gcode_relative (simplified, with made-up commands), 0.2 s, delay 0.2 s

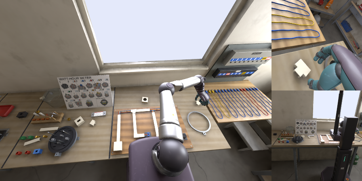R 469 -472 909, -1 0 -100, -77 -64 0, 49, tips 14 15 124, 24 79 125, 6 79 125, -10 40 66, -21 39 60. Base. Head -4 51. Camera 20 146 1671, 63 -4 -77, -7 -100 0

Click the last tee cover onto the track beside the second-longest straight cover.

G91 G1 X0.2 Y0.3 Z0.2 A0.0 B0.0 C0.0 S49.2
